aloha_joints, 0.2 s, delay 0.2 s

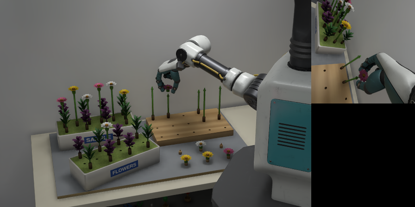R joints 33 41 71 37 -64 -13, 565 -560 161, 8 -12 -99, 100 -4 8, 23, tips 15 27 125, 24 66 126, 6 66 125, -10 40 66, -22 39 59. Torso joints 376. Base. Camera -162 1010 989, 40 -80 -46, -90 -43 -2
[0.572, 0.716, 1.235, 0.652, -1.118, -0.230, 0.24, 0.015, 0.027, 0.125, 0.024, 0.066, 0.126, 0.006, 0.066, 0.125, -0.010, 0.040, 0.066, -0.022, 0.039, 0.059, 0.376, 0.000, 0.000, 0.000]

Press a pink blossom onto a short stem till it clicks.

[0.568, 0.706, 1.207, 0.652, -1.091, -0.245, 0.24, 0.015, 0.027, 0.124, 0.024, 0.066, 0.126, 0.006, 0.066, 0.125, -0.010, 0.040, 0.067, -0.021, 0.039, 0.059, 0.376, 0.000, 0.000, 0.000]
